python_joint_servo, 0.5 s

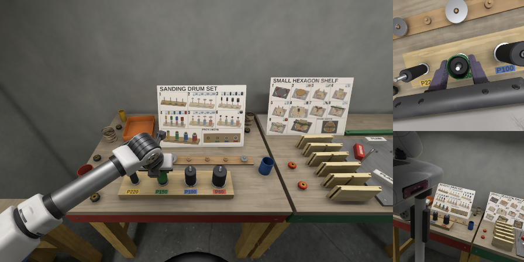R joints -91 88 90 135 107 76 -47, 637 132 107, 38 0 -92, 1 -100 0, 39. Torso joints 675. Base. Head 0 41. Camera 254 0 634, 75 0 -66, 0 -100 0
arm.servo_j([-1.580, 1.535, 1.563, 2.362, 1.875, 1.329, -0.819])
arm.gripper.move(0.039)
torso.move(0.675)
base.move(0.000, 0.000, 0.000)
head.move(-0.001, 0.720)

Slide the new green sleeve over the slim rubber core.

arm.servo_j([-1.582, 1.513, 1.612, 2.361, 1.928, 1.308, -0.823])
arm.gripper.move(0.053)
head.move(-0.002, 0.720)
